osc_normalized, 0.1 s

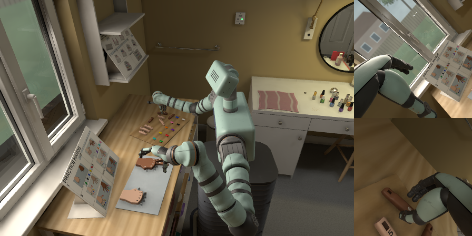R 435 -620 818, 0 1 -100, -27 -96 0, 29, tips 12 18 105, 18 60 106, 4 60 105. L 355 363 1250, 38 -18 -91, -82 38 -42, 81, tips 13 10 103, 18 -89 104, 3 -90 105. Base. Camera 220 1045 1930, 5 -82 -58, -100 -5 -3

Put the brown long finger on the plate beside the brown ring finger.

[0.001, 0.002, -0.031, 0.000, 0.000, 0.000, 0.26, 0.000, 0.000, 0.000, 0.000, 0.000, 0.000, 0.000, 0.000, 0.000, 0.000, 0.000, 0.000, 0.000, 0.000, 0.000, -1.00, 0.000, 0.000, 0.000, 0.000, 0.000, 0.000, 0.000, 0.000, 0.000, 0.000, 0.000, 0.000]
